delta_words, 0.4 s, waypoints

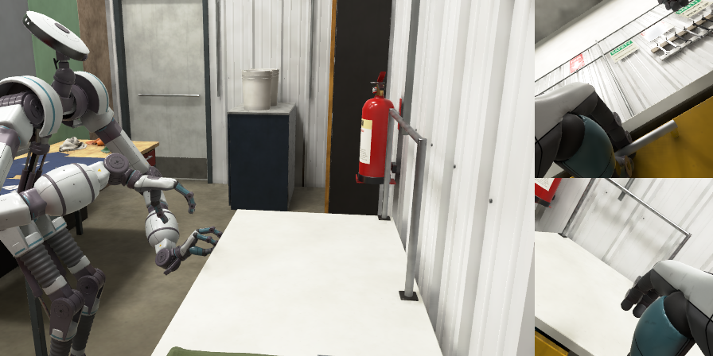R -304 540 1545, 41 91 -2, 91 -41 -4, 81, tips 21 8 153, 30 108 155, 6 109 154. L -194 768 1796, 98 9 -20, -8 100 3, 5, tips 20 -47 151, 31 -61 153, 5 -84 154. Base. Camera 1502, 0 26 97, 100 0 0

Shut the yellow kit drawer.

R right 0 open 1t500500500i500500500m500499500 L right 2 down 1 tipleft 1 close 1t500501500i500500500m500500500 B500500500
